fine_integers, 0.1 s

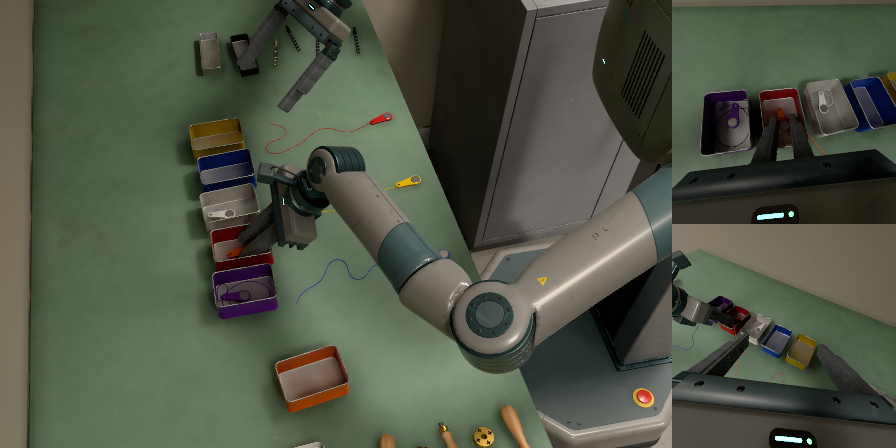R 686 -203 997, 71 33 -62, 42 -91 0, 128. L 758 32 843, 58 -15 -80, -2 -98 17, 20. Camera 731 818 1896, -10 -60 -79, -98 18 -1
68601,-20289,99659,-26045,-5802,-12604,12800,75760,3241,84332,28254,530,9115,1987

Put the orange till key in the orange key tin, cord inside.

68597,-20280,99665,-26048,-5806,-12607,12800,75782,3277,85518,28254,527,9110,0
